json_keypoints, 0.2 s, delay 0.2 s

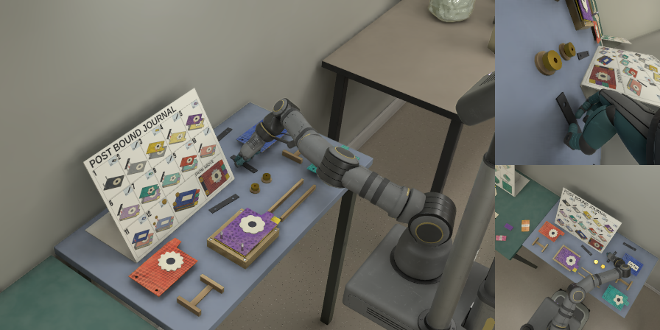R 659 -27 2, 42 -6 -91, 14 99 0, 5, tips 15 25 91, 15 50 92, 5 36 62. Base. Camera -220 1197 1264, 44 -63 -64, -80 -60 4
{"arm": {"points": [608.8, -19.6, 110.8, 656.9, -39.4, 2.0, 660.5, -14.4, 1.9], "thumb": [14.7, 25.5, 91.1], "index": [15.2, 50.2, 92.1], "middle": [5.3, 36.4, 62.5]}, "base": [0.0, 0.0, 0.000]}

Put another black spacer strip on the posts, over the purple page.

{"arm": {"points": [609.0, -19.7, 110.2, 657.5, -37.0, 1.4, 660.3, -17.2, 1.3], "thumb": [15.7, 31.3, 88.3], "index": [16.1, 44.3, 89.2], "middle": [5.3, 36.4, 58.4]}}
